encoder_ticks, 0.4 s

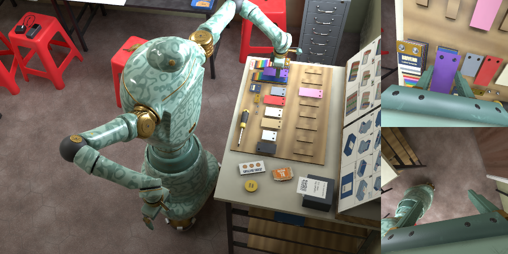R joints 35 125 -32 124 140 -83 36, 317 -474 228, 0 0 -100, 0 -100 0, 110. L joints 99 95 -102 114 112 -92 -116, 365 488 76, 0 0 -100, 29 -96 0, 51. Torso joints 260. Base. Camera 871 -901 1701, -36 45 -82, 85 51 -9
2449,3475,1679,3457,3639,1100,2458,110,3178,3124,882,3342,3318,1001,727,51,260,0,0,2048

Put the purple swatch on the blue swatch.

2449,3475,1679,3457,3638,1100,2458,110,3173,3122,878,3341,3311,1012,724,42,260,0,0,2048
